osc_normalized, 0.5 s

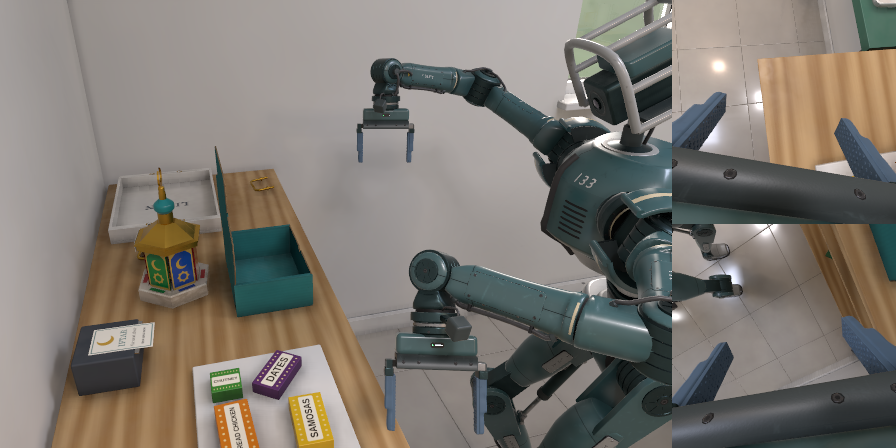R 497 -257 271, -2 20 -98, 100 7 -1, 110. L 420 495 160, -2 58 -81, 100 3 0, 110. Base. Camera 513 1064 754, 7 -89 -45, -100 -8 0

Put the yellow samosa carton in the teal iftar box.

[0.000, 0.000, 0.000, 0.000, 0.000, 0.000, -1.00, 0.000, 0.000, 0.000, 0.000, 0.000, 0.000, -1.00, 0.201, -0.189, 0.053]
